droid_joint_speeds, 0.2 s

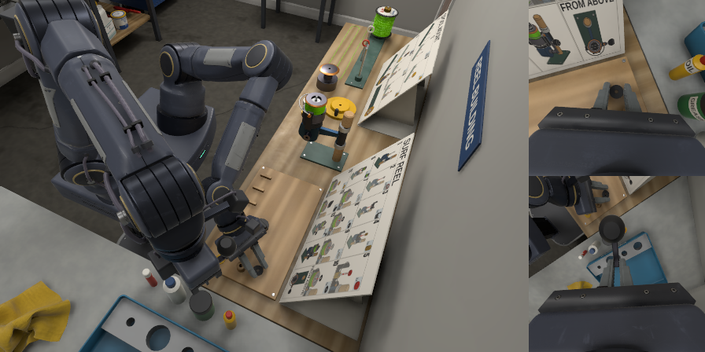R joints -43 28 -77 80 11 83 87, 449 -353 284, 0 1 -100, 89 -45 0, 9. L joints -21 75 36 90 68 -52 96, 491 -203 20, 58 -25 -77, -40 -92 0, 25. Torso joints 492. Base. Camera 624 -494 802, -24 57 -79, 91 41 2

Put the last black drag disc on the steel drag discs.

[0.00, 0.00, 0.00, 0.00, 0.00, 0.00, 0.00, 1.00, 0.19, -0.46, 0.09, 0.43, 0.18, -0.09, 0.03, 0.81, 0.000, 0.000, 0.000, 0.00]
